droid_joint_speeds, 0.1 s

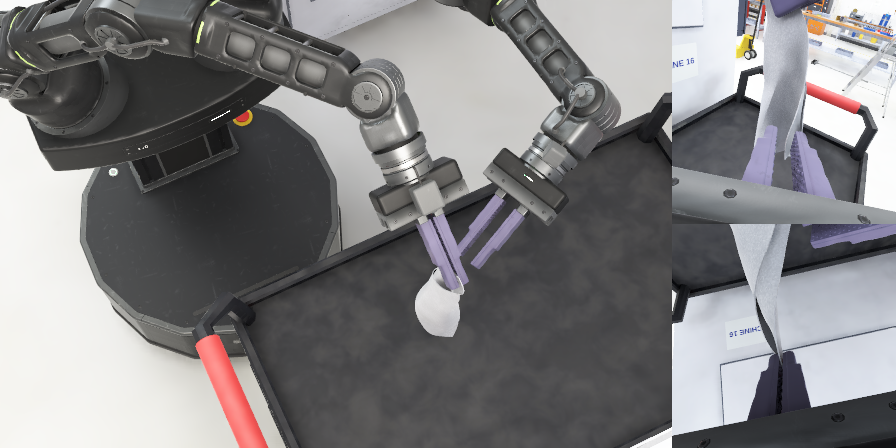R joints -59 60 -24 51 141 -48 -120, 681 219 1192, 82 3 -58, -4 100 1, 2. L joints 69 79 99 72 142 -74 -70, 625 281 1078, 35 -87 -34, -93 -37 0, 18. Torso joints 587. Camera 1101 -72 2539, -38 13 -92, 42 91 -5

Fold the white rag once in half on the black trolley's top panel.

[0.00, 0.00, 0.00, 0.00, 0.00, 0.00, 0.00, 1.00, -0.10, 0.03, -0.05, 0.01, -0.04, 0.11, 0.03, 0.84, 0.000]
